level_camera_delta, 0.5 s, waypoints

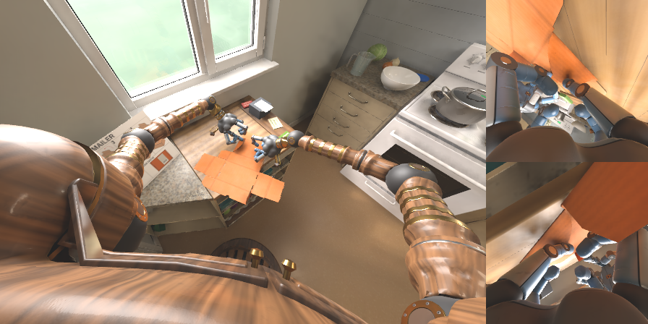R 84 799 602, -60 74 32, -65 -68 34, 8, tips 0 6 173, 34 0 132, 0 34 132, -34 0 133. L -11 767 668, 61 74 -26, -68 67 29, 15, tips 0 0 179, 34 0 132, 0 -35 132, -35 0 132. Base. Camera 816, 0 84 54, 100 0 0

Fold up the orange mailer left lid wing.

R501512499499500499529t500471515i500500500m500500500r500500500 L520531492500500500499t500499499i500500500m500500500r500500500 B500500500
